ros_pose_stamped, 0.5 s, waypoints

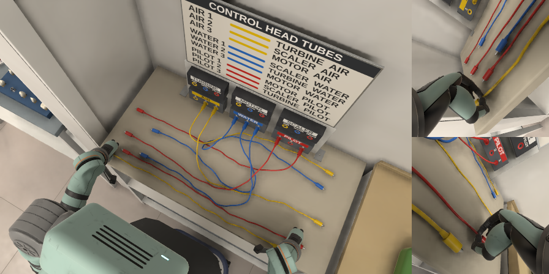R 317 -314 5, -3 -25 -97, 99 -11 0, 0, tips 15 32 90, 16 44 92, 6 37 56. L 294 376 4, -2 24 -97, -100 -8 0, 0, tips 15 -32 90, 16 -44 92, 5 -37 56. Base. Camera 99 -122 1130, 34 19 -92, 47 -88 -1
right_pose: {position: {x: 0.3175, y: -0.3137, z: 0.0047}, orientation: {x: 0.740, y: 0.661, z: -0.092, w: 0.084}}
right_gripper: {position: 0.0000}
right_thumb: {thumb_x: 0.0150, thumb_y: 0.0318, thumb_z: 0.0901}
right_index: {index_x: 0.0158, index_y: 0.0438, index_z: 0.0917}
right_middle: {middle_x: 0.0055, middle_y: 0.0367, middle_z: 0.0562}
left_pose: {position: {x: 0.2941, y: 0.3763, z: 0.0043}, orientation: {x: -0.730, y: 0.673, z: 0.091, w: 0.082}}
left_gripper: {position: 0.0000}
left_thumb: {thumb_x: 0.0151, thumb_y: -0.0317, thumb_z: 0.0900}
left_index: {index_x: 0.0159, index_y: -0.0437, index_z: 0.0917}
left_middle: {middle_x: 0.0051, middle_y: -0.0367, middle_z: 0.0558}
base: {forward: 0.0000, left: 0.0000, turn_left: 0.000}

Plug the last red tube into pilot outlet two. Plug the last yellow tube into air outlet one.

right_pose: {position: {x: 0.3382, y: -0.2994, z: 0.0820}, orientation: {x: 0.676, y: 0.728, z: -0.084, w: 0.081}}
right_gripper: {position: 0.0004}
right_thumb: {thumb_x: 0.0180, thumb_y: 0.0519, thumb_z: 0.0764}
right_index: {index_x: 0.0206, index_y: 0.0254, index_z: 0.0766}
right_middle: {middle_x: 0.0055, middle_y: 0.0372, middle_z: 0.0535}
left_pose: {position: {x: 0.3125, y: 0.3637, z: 0.0877}, orientation: {x: -0.673, y: 0.730, z: 0.085, w: 0.084}}
left_thumb: {thumb_x: 0.0181, thumb_y: -0.0522, thumb_z: 0.0762}
left_index: {index_x: 0.0209, index_y: -0.0236, index_z: 0.0757}
left_middle: {middle_x: 0.0051, middle_y: -0.0373, middle_z: 0.0532}
